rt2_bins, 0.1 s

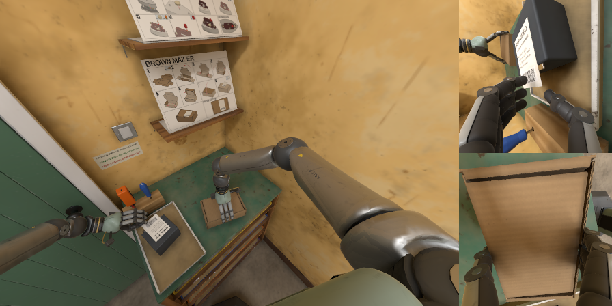R 566 -109 895, 0 0 -100, -100 -7 0, 126, tips 0 -78 143, 23 76 145, 0 75 145, -23 77 145. L 571 282 937, 12 -84 -53, -7 53 -85, 28, tips 0 24 145, 23 -22 147, 0 -22 146, -23 -22 147. Base. Head -16 41. Camera 137 -21 1657, 72 -21 -66, -28 -96 0

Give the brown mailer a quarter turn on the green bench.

0 130 128 128 128 128 111 12 128 128 128 128 128 128 128 128 128 128 128 128 128 128 128 128 128 128 198 128 128 128 128 128 128 128 128 128 128 128 128 128 128 128 128 128
